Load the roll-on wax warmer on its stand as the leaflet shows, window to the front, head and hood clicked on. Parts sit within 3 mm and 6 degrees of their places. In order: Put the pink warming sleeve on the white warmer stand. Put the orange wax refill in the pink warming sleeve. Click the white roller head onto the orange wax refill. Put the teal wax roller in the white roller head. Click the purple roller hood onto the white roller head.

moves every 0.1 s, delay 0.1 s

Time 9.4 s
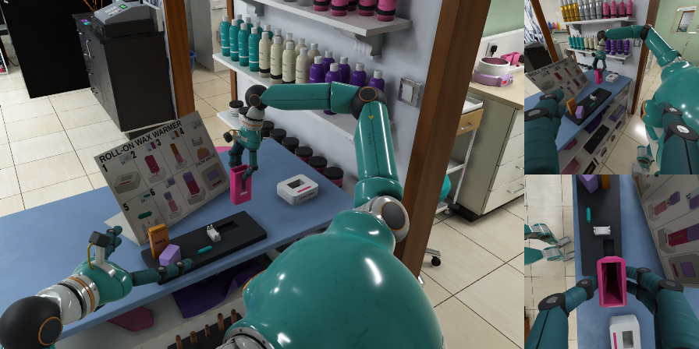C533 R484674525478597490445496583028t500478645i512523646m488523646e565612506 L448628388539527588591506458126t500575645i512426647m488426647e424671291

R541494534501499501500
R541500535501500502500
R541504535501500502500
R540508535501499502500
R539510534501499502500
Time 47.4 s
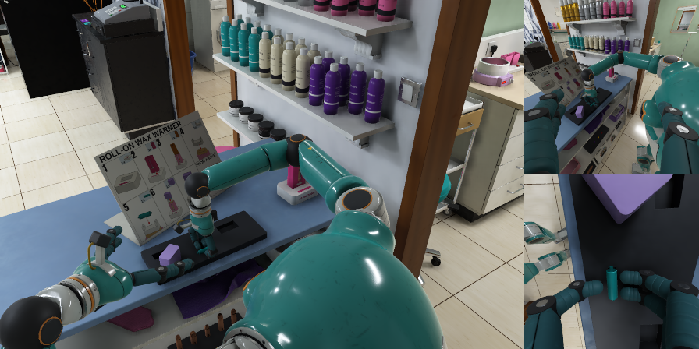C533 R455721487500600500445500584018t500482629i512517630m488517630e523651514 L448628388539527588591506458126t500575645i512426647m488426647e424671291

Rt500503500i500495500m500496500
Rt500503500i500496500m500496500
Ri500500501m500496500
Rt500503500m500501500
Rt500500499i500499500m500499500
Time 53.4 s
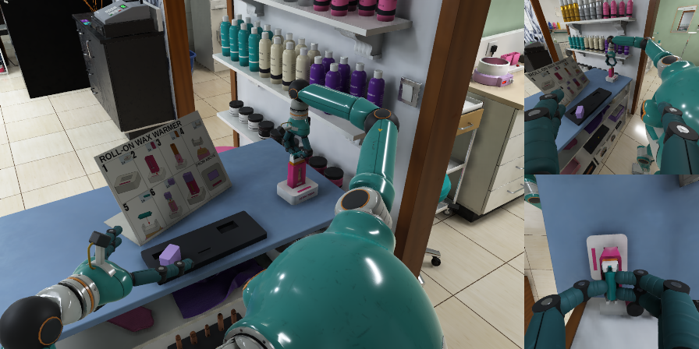C533 R528686568501600501442500581009t500486629i512512630m488512630e578632514 L448628388539527588591506458126t500575645i512426647m488426647e424671291

Rt500449515i500549515m500549515
R500506500499500499500t500448508i500547504m500547504
Rt500467498
Rt500486497i500515497m500515497
hold
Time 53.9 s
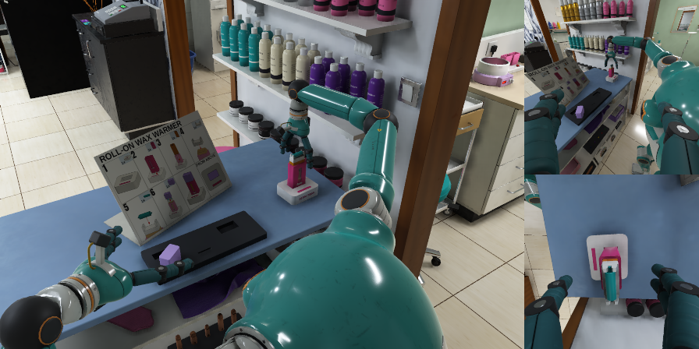C533 R528687568502600500442501581120t500431647i512568648m488568648e578632514 L448628389539527588591506458126t500575645i512426647m488426647e424671291

Rt500498499
Rt500498500
R499498500t500507500i500493500m500493500
R497492497500501501500t500513500i500488500m500488500
R491487492500502502500t500511500i500489500m500489500
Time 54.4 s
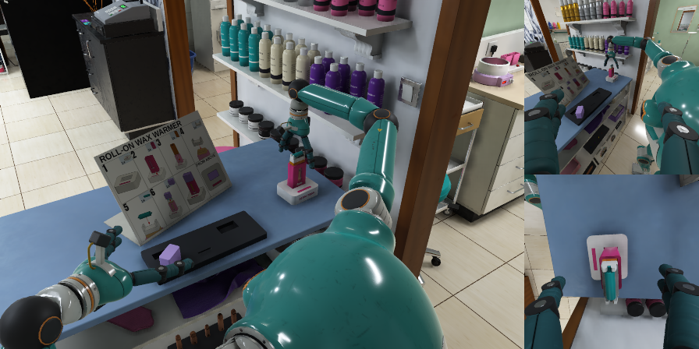C533 R528686568502600500442501581126t500426646i512572647m488572647e578632514 L448628388539527588591506458126t500575645i512426647m488426647e424671291

R482486485499504504500t500509499i500490499m500490499
R473487478499506506500t500506500i500496500m500496500
R466487472499508507500i500496500m500496500
R462487468499508508500t500501501i500495501m500495501e499493498
R460488466498508509500t500496500i500499500m500499500
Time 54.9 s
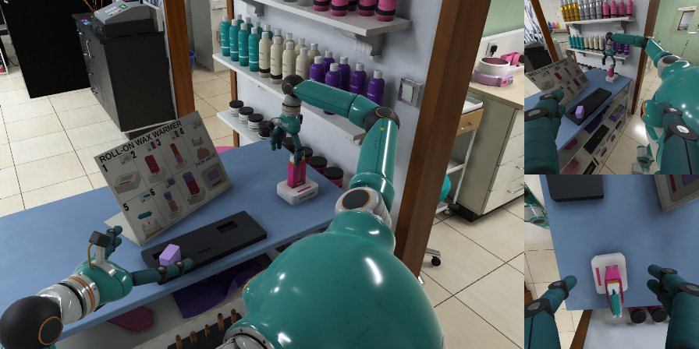C533 R516679559493600500450496586100t500442646i512558647m488559647e578630513 L448628388539527588591506458126t500575645i512426647m488426647e424671291

R460489466498509510500t500501500i500497500m500497500
R460491465498510510500t500514500i500489500m500489500
R460493465498509510500t500503500i500499500m500499500
R460495464498509509500t500498499i500504499m500504499
R460496464499510509500
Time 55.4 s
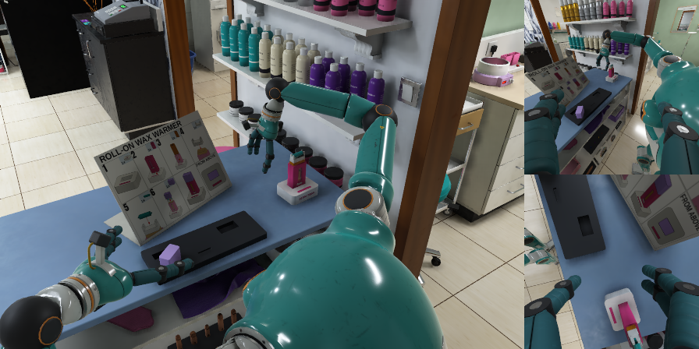C533 R493674540475597500466491594085t500448647i512550647m488550647e576628514 L448628388539527588591506458126t500575645i512426647m488426647e424671291

R460497464499510510500
R460498463498509511500i500502500
R461500463498510510500e484501503
R462502463498510510500e480500504
R462505462498510510500e477501504
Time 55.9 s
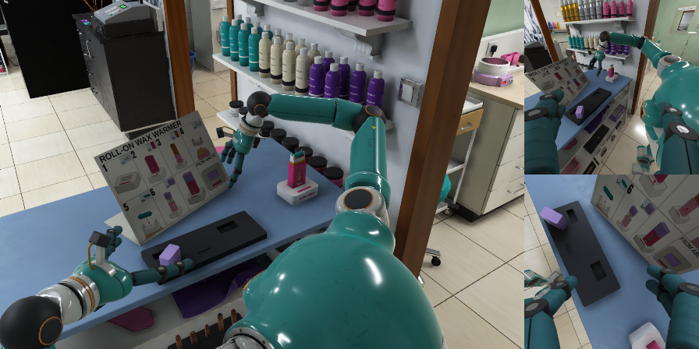C533 R470672520458591505486488598098t500442645i512557646m488557646e568629516 L448628388539527588591506458126t500575645i512426647m488426647e424671291

R462508461499510511500e473504504
R463509461499511511500e469507504
R465512461498511511500
R466517461498511511500
R469522461499511511500
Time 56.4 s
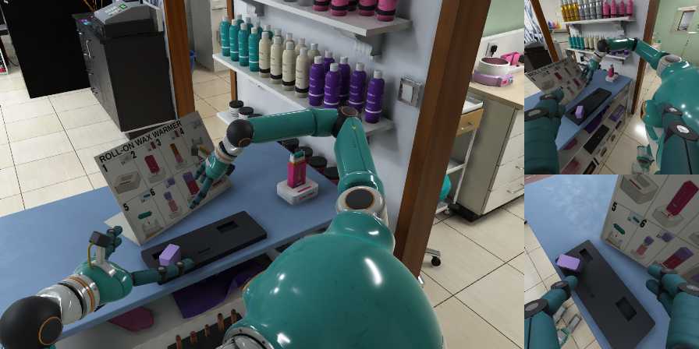C533 R449677499443581512507490599098t500442645i512557646m488557646e552632518 L448628388539527588591506458126t500575645i512426647m488426647e424671291

R472528462499511511500
R476531465498511511500
R482535469498511511500e463544493
R489534475499509510500e473555492
R496528483499507508500e485552492
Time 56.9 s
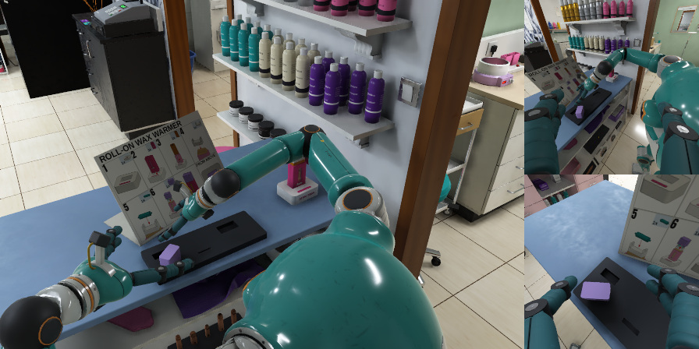C533 R435692479431569523528496596098t500442645i512557646m488557646e530648517 L448628388539527588591506458126t500575645i512426647m488426647e424671291

R499521491500505506500e494540493
R500513496500503503500e499526495
R501507499500502501500e501517497
R500504500e501512498
R500502500e501510499
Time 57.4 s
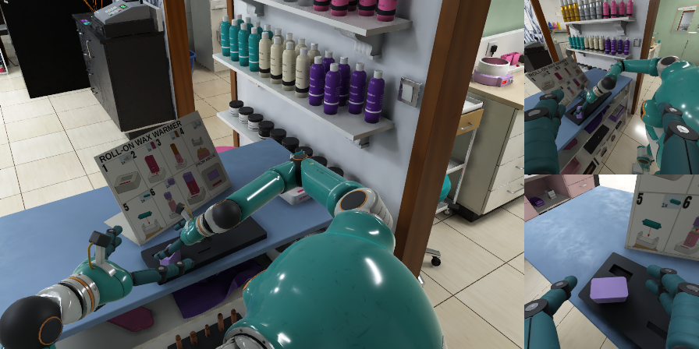C533 R434701474428563528536500593098t500442645i512557646m488557646e525667513 L448628388539527588591506458126t500575645i512426647m488426647e424671291

Re502509499
hold
hold
hold
hold
R500502498500499500500t500504500i500497500m500496500e501508499
